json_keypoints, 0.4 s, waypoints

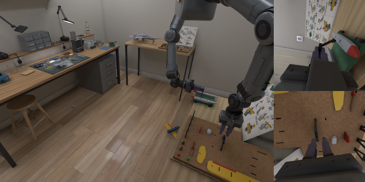R 170 -454 916, 1 1 -100, -94 35 0, 22. L 168 -40 924, 91 -41 1, 1 -1 -100, 9. Base. Camera -252 -1047 1534, -6 84 -55, 100 8 1
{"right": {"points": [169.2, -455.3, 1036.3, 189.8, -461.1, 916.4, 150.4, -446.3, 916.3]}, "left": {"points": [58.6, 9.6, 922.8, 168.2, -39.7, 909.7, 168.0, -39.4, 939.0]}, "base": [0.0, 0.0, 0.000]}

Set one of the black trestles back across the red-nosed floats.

{"right": {"points": [171.7, -473.9, 1028.3, 190.7, -482.6, 908.3, 152.6, -464.6, 908.4]}, "left": {"points": [58.6, 9.6, 917.2, 168.2, -39.6, 908.3, 168.0, -39.5, 928.3]}, "base": [-0.4, -0.1, 0.000]}
